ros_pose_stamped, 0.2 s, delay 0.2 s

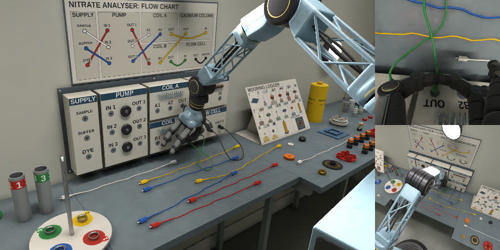R 899 -157 88, 26 -1 -96, 4 100 0, 0, tips 0 -13 158, 30 107 170, 0 7 161, -30 107 170. Base. Camera 13 701 652, 67 -65 -37, -68 -73 3
pose: {position: {x: 0.8992, y: -0.1568, z: 0.0879}, orientation: {x: 0.020, y: 0.991, z: -0.001, w: 0.133}}
gripper: {position: 0.0000}
thumb: {thumb_x: 0.0000, thumb_y: -0.0130, thumb_z: 0.1585}
index: {index_x: 0.0303, index_y: 0.1072, index_z: 0.1702}
middle: {middle_x: 0.0000, middle_y: 0.0072, middle_z: 0.1605}
ring: {ring_x: -0.0303, ring_y: 0.1070, ring_z: 0.1697}
base: {forward: 0.0000, left: 0.0000, turn_left: 0.000}

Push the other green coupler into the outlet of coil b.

pose: {position: {x: 0.9066, y: -0.1570, z: 0.0935}, orientation: {x: 0.015, y: 0.988, z: -0.001, w: 0.152}}
gripper: {position: 0.0004}
thumb: {thumb_x: 0.0000, thumb_y: 0.0030, thumb_z: 0.1474}
index: {index_x: 0.0303, index_y: 0.1058, index_z: 0.1705}
middle: {middle_x: 0.0000, middle_y: -0.0178, middle_z: 0.1425}
ring: {ring_x: -0.0303, ring_y: 0.1043, ring_z: 0.1716}
base: {forward: 0.0002, left: 0.0000, turn_left: 0.000}
